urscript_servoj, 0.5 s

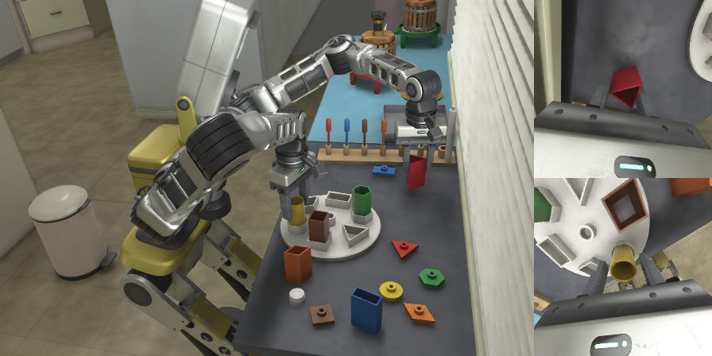R joints 138 16 -108 123 -49 67 -73, 261 -16 78, 0 -1 -100, -29 -96 1, 56. L joints 118 37 -111 84 112 -89 -34, 498 206 78, 0 0 -100, -97 -24 0, 41. Torso joints 221. Base. Camera 585 -871 765, -34 76 -55, 93 35 -10
servoj([2.4146, 0.2737, -1.8813, 2.1388, -0.8548, 1.1729, -1.2678]) # right
rq_move(125) # right
servoj([2.0529, 0.6502, -1.9331, 1.4662, 1.9521, -1.5532, -0.5860]) # left
rq_move(161) # left
set_torso([0.221])
set_base([0.000, 0.000, 0.0000])

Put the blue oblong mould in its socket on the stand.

servoj([2.4593, 0.4381, -1.8450, 2.0086, -0.7832, 1.4124, -1.4682]) # right
rq_move(158) # right
servoj([2.0668, 0.3995, -1.8945, 1.2769, 2.0387, -1.5953, -0.4491]) # left
rq_move(172) # left
set_base([0.000, 0.000, -0.0001])
